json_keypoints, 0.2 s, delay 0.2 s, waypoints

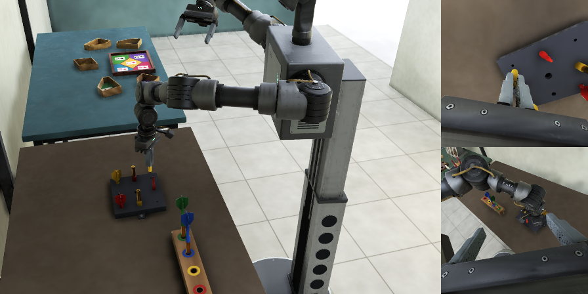R 404 -133 534, 38 69 -61, 87 -49 -1, 110. L 572 -10 98, 0 0 -100, 43 90 0, 7. Base. Camera 452 1421 1077, -8 -84 -54, -100 9 2
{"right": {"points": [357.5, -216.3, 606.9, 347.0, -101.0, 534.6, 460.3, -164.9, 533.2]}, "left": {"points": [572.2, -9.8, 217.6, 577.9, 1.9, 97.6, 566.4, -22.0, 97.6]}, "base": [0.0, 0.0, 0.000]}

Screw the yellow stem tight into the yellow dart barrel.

{"right": {"points": [357.6, -216.3, 607.2, 347.1, -101.1, 534.8, 460.3, -165.0, 533.5]}, "left": {"points": [587.3, 49.0, 267.6, 587.8, 59.0, 147.6, 587.0, 38.6, 147.6]}, "base": [-0.4, 0.0, 0.000]}
